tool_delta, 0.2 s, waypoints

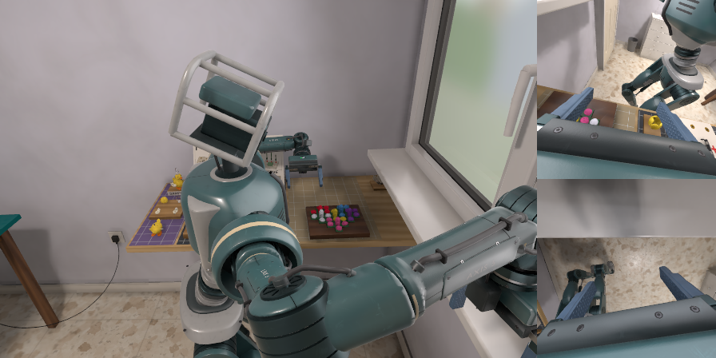R 293 445 304, 0 100 0, 19 0 -98, 110. L 100 607 1056, -1 47 -88, -100 0 1, 110. Base. Camera 799, -3 48 88, 100 6 0

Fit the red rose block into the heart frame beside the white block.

done
